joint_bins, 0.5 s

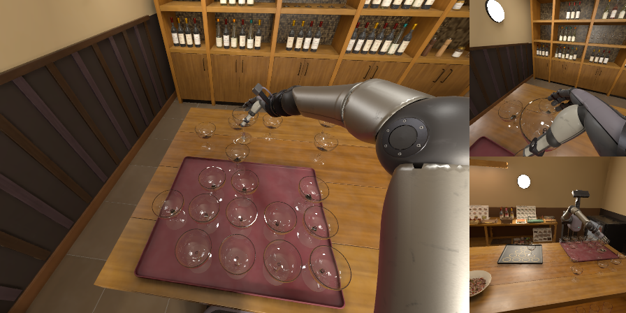R joints 135 4 19 75 44 -22 -14, 648 45 1156, 1 71 -70, 100 -2 -1, 81, tips 8 -8 103, 18 88 103, 3 87 103, -11 84 102. Torso joints 824. Base. Camera 131 9 1497, 68 9 -72, 13 -99 0

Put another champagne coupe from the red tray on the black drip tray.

122 149 98 112 127 128 139 217 128 128 128 128 128 128 128 128 128 128 128 128 128 128 128 128
